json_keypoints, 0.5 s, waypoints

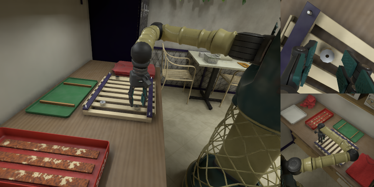R 547 -467 78, 0 -1 -100, 85 -52 0, 46. Base. Camera 971 -38 457, -62 -61 -49, -73 68 8
{"arm": {"points": [547.1, -465.8, 198.4, 518.8, -449.5, 78.3, 575.0, -483.7, 78.5]}, "base": [0.0, 0.0, 0.000]}

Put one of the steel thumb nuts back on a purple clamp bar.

{"arm": {"points": [546.6, -466.6, 176.0, 521.5, -452.2, 55.9, 571.7, -482.7, 56.1]}, "base": [-0.1, 0.0, 0.000]}
